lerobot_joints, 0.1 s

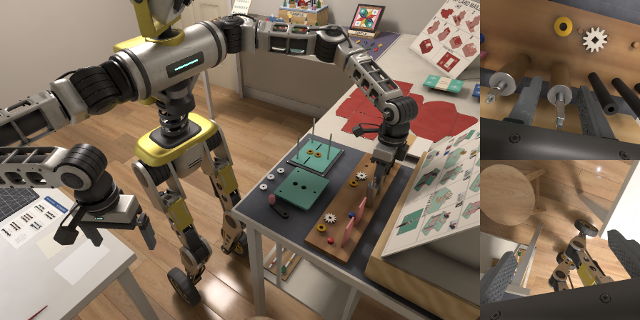R joints 133 92 -132 130 -91 92 -90, 300 -358 196, 0 0 -100, -79 -62 0, 110. L joints 86 34 -105 59 -84 73 32, 565 277 91, 0 0 -100, -12 99 0, 43. Torso joints 451. Base. Camera 763 -420 715, -57 50 -65, 71 70 -8
{"right_j1.pos": 133.0, "right_j2.pos": 92.3, "right_j3.pos": -132.2, "right_j4.pos": 129.9, "right_j5.pos": -90.7, "right_j6.pos": 91.6, "right_j7.pos": -89.8, "right_grip.pos": 100, "left_j1.pos": 85.5, "left_j2.pos": 34.4, "left_j3.pos": -104.6, "left_j4.pos": 59.3, "left_j5.pos": -84.2, "left_j6.pos": 73.4, "left_j7.pos": 31.6, "left_grip.pos": 39, "t1.pos": 451.4, "forward.pos": 0.0, "left.pos": 0.0, "turn_left.pos": 0.0}

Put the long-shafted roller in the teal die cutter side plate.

{"right_j1.pos": 133.0, "right_j2.pos": 92.3, "right_j3.pos": -132.2, "right_j4.pos": 129.9, "right_j5.pos": -90.7, "right_j6.pos": 91.6, "right_j7.pos": -89.9, "right_grip.pos": 100, "left_j1.pos": 84.8, "left_j2.pos": 34.2, "left_j3.pos": -104.5, "left_j4.pos": 58.7, "left_j5.pos": -84.3, "left_j6.pos": 72.7, "left_j7.pos": 31.2, "left_grip.pos": 39, "t1.pos": 451.5, "forward.pos": 0.0, "left.pos": -0.1, "turn_left.pos": 0.0}
